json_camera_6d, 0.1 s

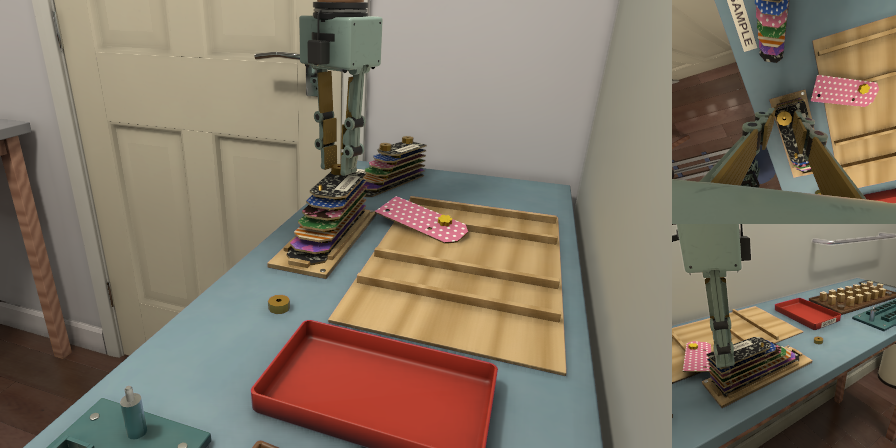R 5 -120 935, -1 91 41, 72 29 -63, 37. Camera 1302, 1 -91 -41
{"arm": {"position": [0.005, -0.120, 0.935], "rotation": [0.698, -0.288, 0.656, 0.716, 0.292, -0.634], "gripper": 0.037}}

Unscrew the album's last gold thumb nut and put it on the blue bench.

{"arm": {"position": [0.005, -0.121, 0.935], "rotation": [0.694, -0.289, 0.660, 0.720, 0.290, -0.630], "gripper": 0.017}}
